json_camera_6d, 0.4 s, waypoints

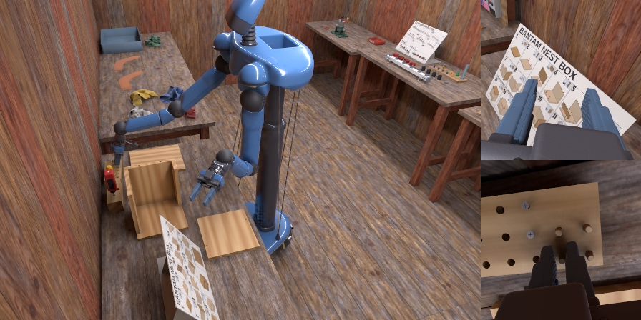R -707 11 2052, -26 82 51, -30 -57 76, 14. L -159 153 1370, -43 73 -54, -90 -27 35, 50. Base. Camera 1300, 2 -80 -60
{"right": {"position": [-0.707, 0.011, 2.052], "rotation": [-0.916, -0.043, -0.399, -0.304, -0.574, 0.760], "gripper": 0.014}, "left": {"position": [-0.159, 0.153, 1.370], "rotation": [-0.103, -0.632, -0.768, -0.897, -0.274, 0.346], "gripper": 0.050}, "base": [0.000, 0.000, 0.000]}

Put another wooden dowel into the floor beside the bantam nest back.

{"right": {"position": [-0.708, 0.011, 2.051], "rotation": [-0.916, -0.043, -0.399, -0.304, -0.574, 0.760], "gripper": 0.000}, "left": {"position": [-0.159, 0.153, 1.370], "rotation": [-0.103, -0.632, -0.768, -0.897, -0.274, 0.346], "gripper": 0.050}, "base": [0.000, 0.000, 0.000]}
